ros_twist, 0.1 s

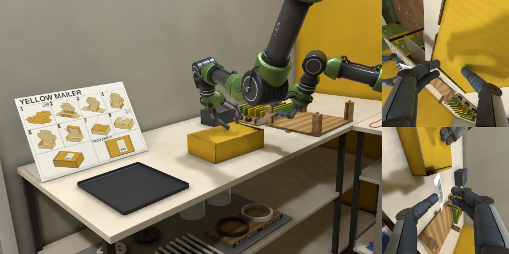R 422 -137 962, 85 -8 -53, 53 -5 85, 23, tips 0 -21 146, 12 19 147, -12 19 146. L 542 -21 917, -42 -52 -75, 81 16 -57, 41, tips 0 40 148, 12 -18 147, -12 -18 147. Base. Camera -402 1020 1306, 72 -63 -28, -67 -74 -5

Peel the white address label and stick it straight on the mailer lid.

right_twist: {linear: {x: 0.000, y: 0.000, z: 0.000}, angular: {x: 0.00, y: 0.00, z: 0.00}}
right_gripper: {position: 0.023}
right_thumb: {thumb_x: 0.000, thumb_y: 0.000, thumb_z: 0.000}
right_index: {index_x: 0.000, index_y: 0.000, index_z: 0.000}
right_middle: {middle_x: 0.000, middle_y: 0.000, middle_z: 0.000}
left_twist: {linear: {x: 0.001, y: 0.000, z: -0.037}, angular: {x: 0.00, y: 0.00, z: 0.00}}
left_gripper: {position: 0.030}
left_thumb: {thumb_x: 0.000, thumb_y: -0.047, thumb_z: -0.007}
left_index: {index_x: 0.000, index_y: 0.000, index_z: 0.000}
left_middle: {middle_x: 0.000, middle_y: 0.000, middle_z: 0.000}
cmd_vel: {linear: {x: 0.000, y: 0.000}, angular: {z: 0.00}}
